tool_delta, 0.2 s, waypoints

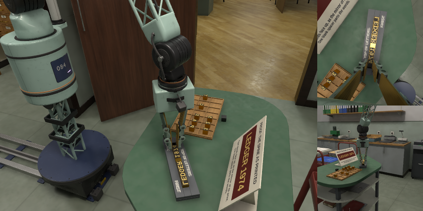R 22 599 633, 0 100 0, -99 0 -15, 19. Camera 647, -3 57 82, 100 6 0

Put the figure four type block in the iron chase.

R500500501500500501511
